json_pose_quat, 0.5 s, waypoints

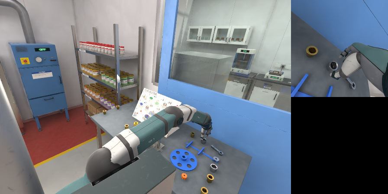R 78 -776 60, 0 1 -100, 1 -100 -1, 36, tips 15 11 125, 15 82 125, 6 43 74. Base. Camera -281 113 729, 71 -58 -40, -62 -78 5
{"arm": {"position": [0.078, -0.776, 0.060], "rotation": [0.004, -1.000, -0.003, 0.001], "gripper": 0.036, "thumb": [0.015, 0.011, 0.125], "index": [0.015, 0.082, 0.125], "middle": [0.006, 0.043, 0.074]}, "base": [0.000, 0.000, 0.000]}

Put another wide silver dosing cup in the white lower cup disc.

{"arm": {"position": [0.077, -0.777, 0.046], "rotation": [0.000, -1.000, 0.000, 0.001], "gripper": 0.030, "thumb": [0.015, 0.015, 0.125], "index": [0.015, 0.077, 0.125], "middle": [0.006, 0.043, 0.073]}}
